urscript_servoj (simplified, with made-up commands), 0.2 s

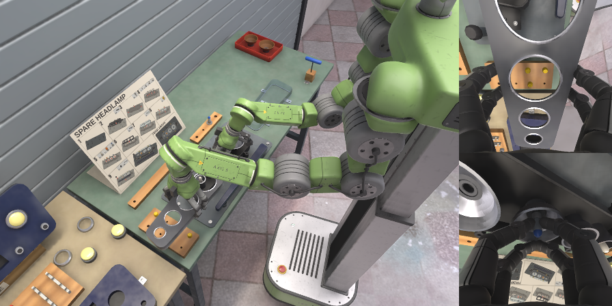R joints -29 -6 30 81 144 101 76, 512 18 70, 36 11 -93, -20 98 3, 3, tips 18 -7 144, 18 12 145, -18 5 145, -18 -3 145. L joints 13 -9 74 43 51 -137 24, 512 297 160, 0 0 -100, -97 26 0, 91, tips 19 54 147, 18 -53 147, -18 -51 147, -18 52 146. Torso joints 821. Base. Camera 215 751 1094, 20 -58 -79, -94 -33 0
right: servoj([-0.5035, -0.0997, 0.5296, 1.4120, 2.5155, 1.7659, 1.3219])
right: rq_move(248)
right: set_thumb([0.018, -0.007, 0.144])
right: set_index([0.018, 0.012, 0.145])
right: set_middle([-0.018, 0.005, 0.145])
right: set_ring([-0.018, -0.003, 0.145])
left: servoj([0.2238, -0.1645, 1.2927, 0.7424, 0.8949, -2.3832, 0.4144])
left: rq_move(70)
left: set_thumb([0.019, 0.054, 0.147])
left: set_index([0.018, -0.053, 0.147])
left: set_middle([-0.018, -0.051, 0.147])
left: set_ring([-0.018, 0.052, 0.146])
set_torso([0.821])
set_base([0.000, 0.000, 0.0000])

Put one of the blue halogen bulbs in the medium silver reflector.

right: servoj([-0.5050, -0.1033, 0.5349, 1.4172, 2.5106, 1.7725, 1.3194])
right: rq_move(255)
right: set_thumb([0.018, 0.024, 0.124])
right: set_index([0.018, -0.032, 0.111])
right: set_middle([-0.018, -0.037, 0.108])
right: set_ring([-0.018, 0.039, 0.107])
left: servoj([0.2234, -0.1634, 1.2920, 0.7417, 0.8945, -2.3830, 0.4145])
left: rq_move(100)
left: set_thumb([0.018, 0.022, 0.144])
left: set_index([0.016, -0.005, 0.139])
left: set_middle([-0.020, -0.006, 0.138])
left: set_ring([-0.020, 0.009, 0.138])
set_base([0.000, 0.000, 0.0003])
